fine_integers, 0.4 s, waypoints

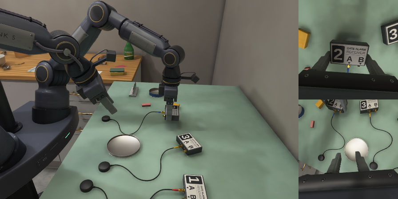R 414 -11 165, 32 37 -87, 55 -82 -15, 36. L 579 172 59, -1 -1 -100, 12 -99 1, 84. Camera 640 -515 467, -18 87 -46, 98 21 1
41382,-1079,16508,-26881,-7602,-6153,3611,57887,17218,5929,31296,1855,-220,8436

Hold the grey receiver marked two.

41376,-1064,16507,-26885,-7598,-6157,3611,53403,18450,8534,30155,5329,-1874,7200
